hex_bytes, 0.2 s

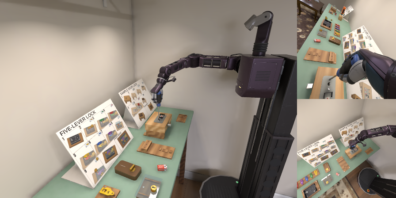R 56 410 995, 9 99 -7, -76 2 -65, 21, tips 12 20 104, 20 53 105, 5 53 105, -8 36 47, -18 35 43. Base. Camera 652, -1 37 93, 100 2 0

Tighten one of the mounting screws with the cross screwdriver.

7FE80982D8157F4673ED9800800800800800800800800800800800800800800800800800800
